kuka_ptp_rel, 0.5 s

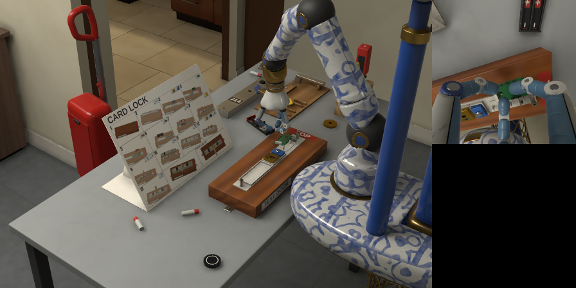R joints -4 28 -28 118 16 42 104, 414 -132 78, -8 0 -100, -74 -67 6, 19, tips 0 -18 132, 15 9 133, -15 9 133. Torso joints 580. Base. Camera -417 1313 1151, 49 -66 -56, -80 -60 0

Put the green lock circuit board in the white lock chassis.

PTP_REL {A1 -1.54, A2 -1.33, A3 3.49, A4 1.03, A5 -10.94, A6 0.85, A7 -16.78}
GRIP(19.7)
